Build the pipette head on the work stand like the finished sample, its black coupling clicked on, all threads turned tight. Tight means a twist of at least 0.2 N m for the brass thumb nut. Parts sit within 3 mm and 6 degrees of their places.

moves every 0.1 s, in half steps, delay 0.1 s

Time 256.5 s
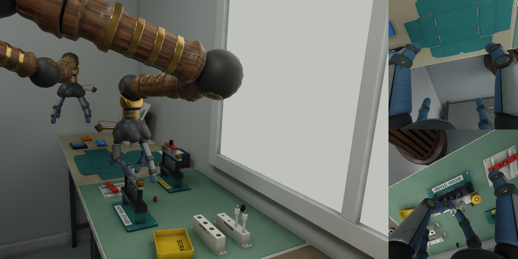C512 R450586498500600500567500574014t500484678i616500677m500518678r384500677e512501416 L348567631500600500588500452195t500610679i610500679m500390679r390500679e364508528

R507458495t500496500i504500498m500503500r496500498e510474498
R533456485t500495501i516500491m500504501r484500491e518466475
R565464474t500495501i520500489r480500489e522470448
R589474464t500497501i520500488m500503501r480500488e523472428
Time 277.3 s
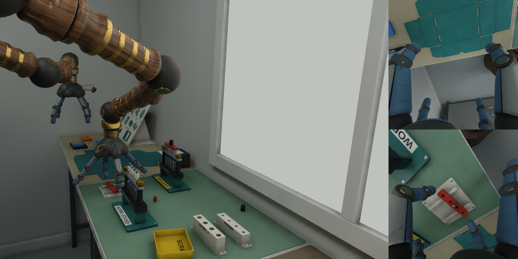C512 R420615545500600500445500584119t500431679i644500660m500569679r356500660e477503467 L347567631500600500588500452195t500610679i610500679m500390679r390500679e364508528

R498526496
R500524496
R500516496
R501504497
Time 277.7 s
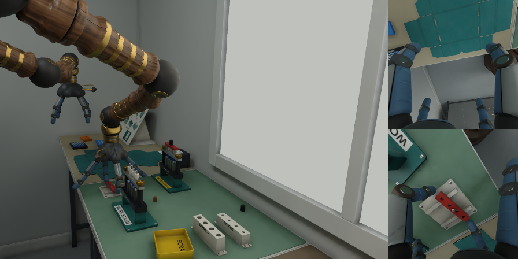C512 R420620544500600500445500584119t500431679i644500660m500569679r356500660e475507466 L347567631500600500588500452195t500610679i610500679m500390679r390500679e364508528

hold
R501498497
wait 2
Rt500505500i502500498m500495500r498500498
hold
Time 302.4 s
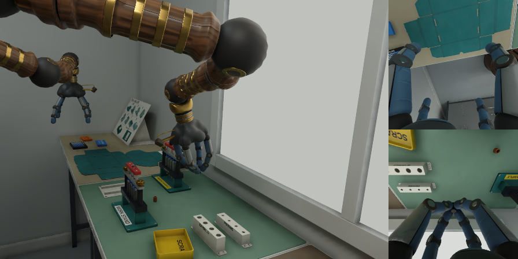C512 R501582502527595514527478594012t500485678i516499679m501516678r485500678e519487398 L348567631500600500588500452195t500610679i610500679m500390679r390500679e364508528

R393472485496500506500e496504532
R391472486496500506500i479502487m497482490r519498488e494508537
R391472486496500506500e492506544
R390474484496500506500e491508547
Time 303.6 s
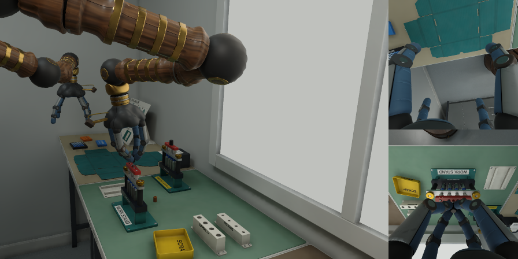C512 R451573495518598510528485595012t500485678i516500679m501516678r485500678e514492418 L348567631500600500588500452195t500610679i610500679m500390679r390500679e364508528

hold
hold
Rt501513492m496483490r518497489
hold
R499500498
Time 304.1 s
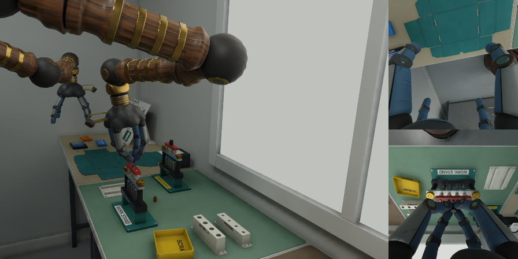C512 R451573495518598510528486595012t500485678i516500678m500516678r485500678e514492418 L348567631500600500588500452195t500610679i610500679m500390679r390500679e364508528

hold
hold
hold
R498506496t501521486i470501479m499473482r529499480
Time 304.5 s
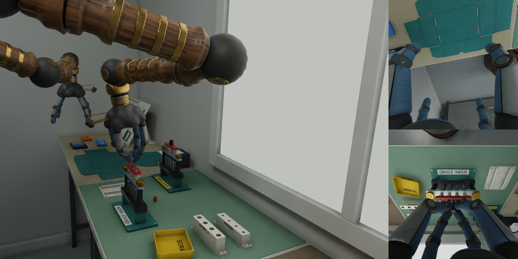C512 R451573495518598510528486595012t500485678i516500678m499516678r485499679e514492417 L348567631500600500588500452195t500610679i610500679m500390679r390500679e364508528

R498514496t501527481i462500470m499464474r538500471
R499516498t501528481i461500469m499463473r539500470
R499514498t501527480
R497518499502500499500t501527480
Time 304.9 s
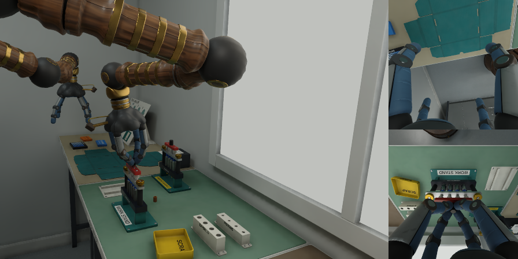C512 R451576495518598509528486595010t500486678i515501678m499516678r485499678e514494417 L348567631500600500588500452195t500610679i610500679m500390679r390500679e364508528

R497526499t501527481i462499470m500464473
R497534497t500526482m502462470r539501469
R499538498
R499532498
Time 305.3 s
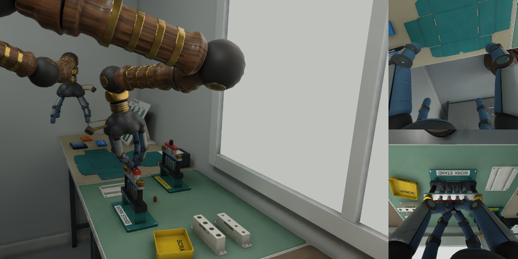C512 R451578495519598511528484595010t500487677i515502677m499516677r485500677e513496417 L347567631500600500588500452195t500610679i610500679m500390679r390500679e363508528

hold
hold
hold
R499520498
R499510498e500496504
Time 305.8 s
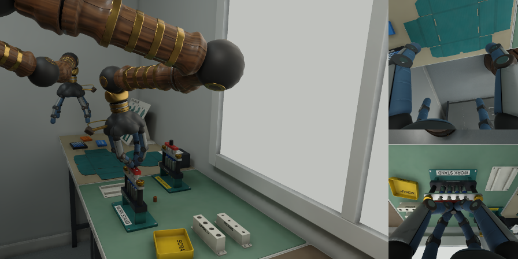C512 R451578495519598511528484595010t500487677i515502677m499516677r485500677e513496417 L347567631500600500588500452195t500610679i610500679m500390679r390500679e363507528

R499500498e500494504
R499492498e501494502
R498492496
R497492497
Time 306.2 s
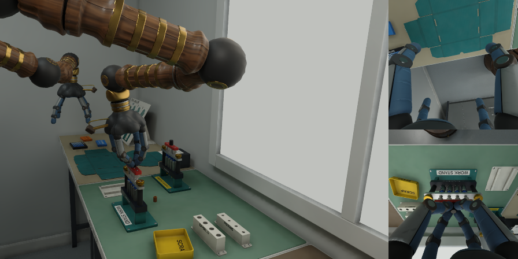C512 R451577495518598510528485595010t500486677i515501678m499516677r486499677e514494417 L348567631500600500588500452195t500610679i610500679m500390679r390500679e364508528

R497494497
Rm500462472r538501471
hold
hold
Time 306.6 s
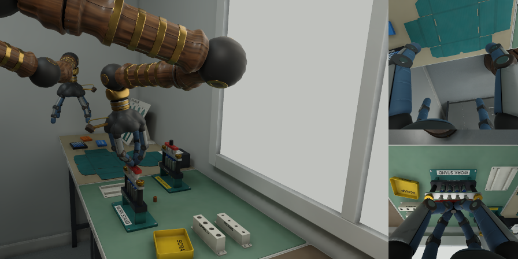C512 R451577495518598510528485595010t500486677i515501678m500516677r486500677e514494417 L348567631500600500588500452195t500610679i610500679m500390679r390500679e364508528

R497506499
R497512499t500520487i470500479m500470480r530500479
Rt500507496i489500494m500489494r511500494
R498504496t500499500i501500500m501500500r499500500
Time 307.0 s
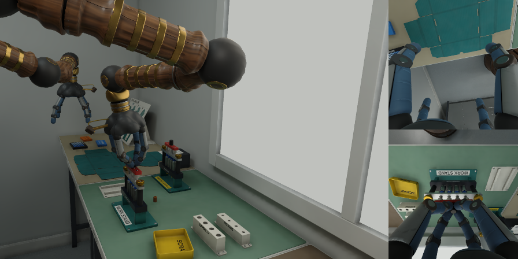C512 R451578495519598510528485595010t500486677i515501678m499516677r485500678e513495417 L348567631500600500588500452195t500610679i610500679m500390679r390500679e364508528

Rt500499500i501500500m500501500
Rt500498500i501500500m500501500r499500500
Rt500498499i502500499m500501499r498500499
Rm500501499
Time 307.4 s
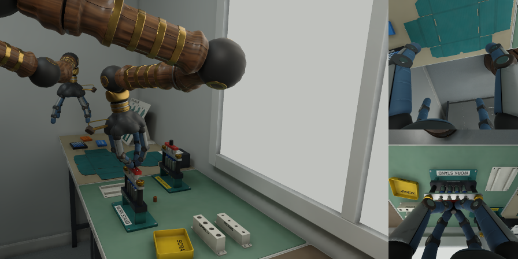C512 R451578495519598510528485595016t500483677i517501678m499519678r483500678e513495417 L348567631500600500588500452195t500610679i610500679m500390679r390500679e364508528

Rt500498500
R497498499t500499500
R497480499
R500462496t500496501i505499501m500503501r496500501
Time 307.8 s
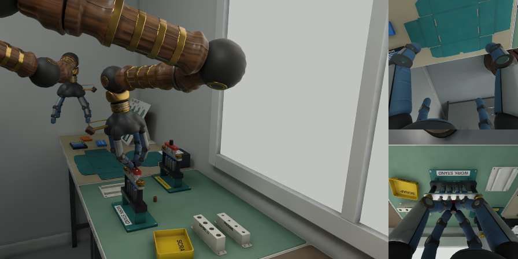C512 R451578495518598510528485595018t500482677i519501677m499519677r482500677e513495417 L348567631500600500588500452195t500610679i610500679m500390679r390500679e364508528

R509454479t500489501i511499501m500510501r489500501
R519454462t500484501i516499501m500516501r484500501
R530458440t500483501i517499501m501517501r482500501e520466442
R540462428t500488501e523462419
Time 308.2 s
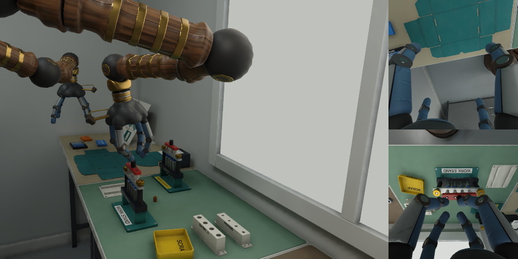C512 R454568489518598510528485595041t500469678i530500678m499530678r470500678e516491412 L348567631500600500588500452195t500610679i610500679m500390679r390500679e364508528

R544464422e520466406
R542468423m500503500e514468406
R533474439i501500500
R522482459
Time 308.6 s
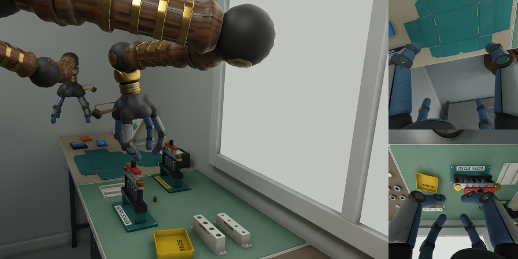C512 R464561473518598511528484595059t500460679i539500679m500539679r461500679e521483391 L348567631500600500588500452195t500610679i610500679m500390679r390500679e364508528

R509490479
hold
hold
R497498499
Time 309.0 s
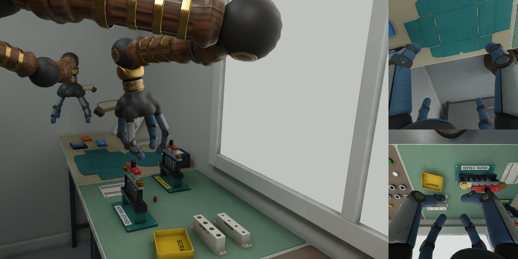C512 R467559469518598510528485595060t500460679i539500679m500540679r460500679e521480383 L348567631500600500588500452195t500610679i610500679m500390679r390500679e363508528

hold
hold
hold
hold
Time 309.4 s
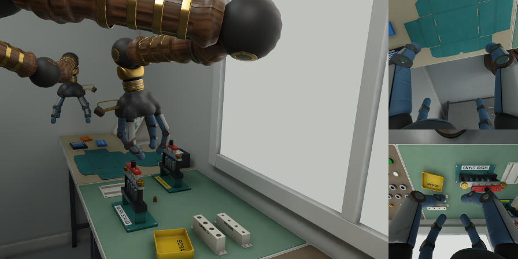C512 R467559469518598510528485595060t500460679i539500679m500540679r460500679e521480383 L348567631500600500588500452195t500610679i610500679m500390679r390500679e364508528

hold
hold
hold
hold
